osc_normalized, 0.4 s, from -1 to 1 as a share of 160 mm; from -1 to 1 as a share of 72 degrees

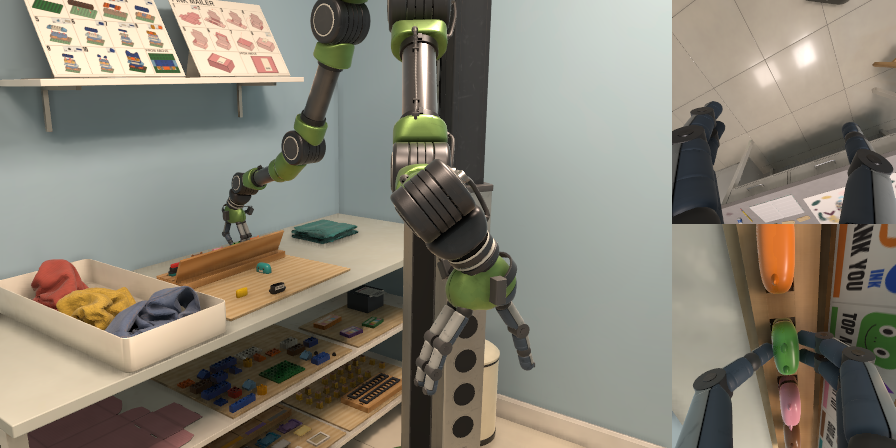R 294 -707 66, -4 4 -100, -56 83 6, 23, tips 0 -19 143, 12 22 146, -12 22 146. L 253 740 270, 0 0 -100, -100 0 0, 126, tips 0 75 145, 12 -74 147, -12 -74 147. Base. Camera 662 1355 632, -33 -92 -23, -94 34 -1

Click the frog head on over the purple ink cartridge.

[-0.003, 0.002, 0.156, -0.003, -0.001, 0.045, 0.36, 0.000, -0.073, 0.012, 0.000, 0.058, 0.005, 0.000, 0.055, 0.002, 0.000, -0.003, 0.002, 0.000, 0.000, 0.000, -1.00, 0.000, 0.000, 0.000, 0.000, 0.000, 0.000, 0.000, 0.000, 0.000, 0.000, -0.002, 0.000]
